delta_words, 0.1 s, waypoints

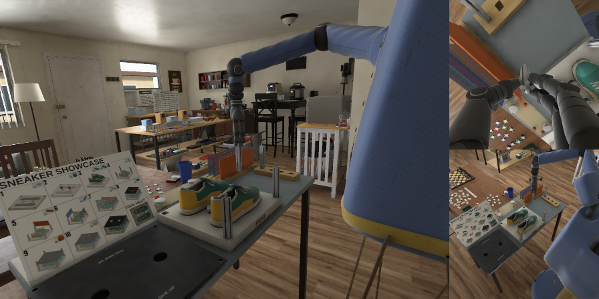R 57 243 1211, 1 100 -2, 13 -2 -99, 14, tips 0 -19 176, 15 17 178, -15 17 178. Base. Camera 476, -1 23 97, 100 4 0

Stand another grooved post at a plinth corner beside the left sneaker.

R left 79 down 3 near 53 cw 1 tipleft 1 close 14t500513494i500490496m500489496 B500500500
